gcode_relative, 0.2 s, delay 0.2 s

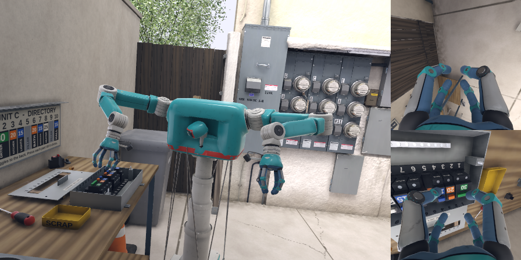R 512 -309 143, 39 -3 -92, 80 -49 36, 63, tips 0 -43 123, 33 0 123, 0 34 123, -33 0 123. L 502 391 185, 42 10 -90, -45 -84 -30, 27, tips 0 21 123, 21 0 123, 0 -20 123, -21 0 123. Base. Camera 1395 398 521, -93 -32 -17, -33 94 9

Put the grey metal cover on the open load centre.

T1 G91 G1 X3.2 Y-37.9 Z0.2 A-1.2 B1.6 C0.0 S36.0
T1 M100 (thumb) 0.0 4.5 0.1
T1 M100 (index) -1.7 0.0 0.1
T1 M100 (middle) 0.0 -1.7 0.1
T1 M100 (ring) 1.2 0.0 0.1
T2 G91 G1 X0.0 Y0.0 Z0.0 A0.0 B0.0 C0.0 S28.3
M100 (base) 0.1 0.0 0.0
